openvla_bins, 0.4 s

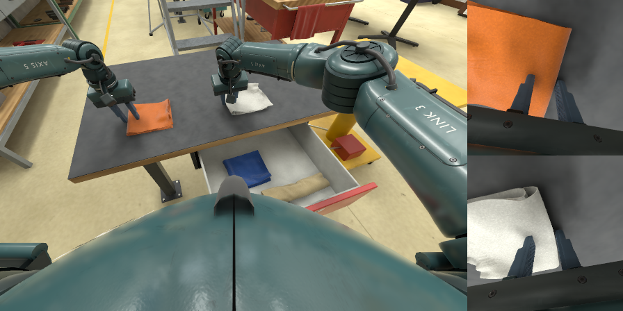R -17 -208 650, -5 27 96, -97 23 -11, 31. L -355 -133 598, 4 53 84, -96 25 -11, 31. Base. Head 0 54. Camera 1224, 0 -58 -81

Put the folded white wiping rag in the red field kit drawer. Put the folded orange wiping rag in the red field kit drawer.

132 127 129 129 130 127 50 131 127 129 129 130 127 50 128 128 128 128 128
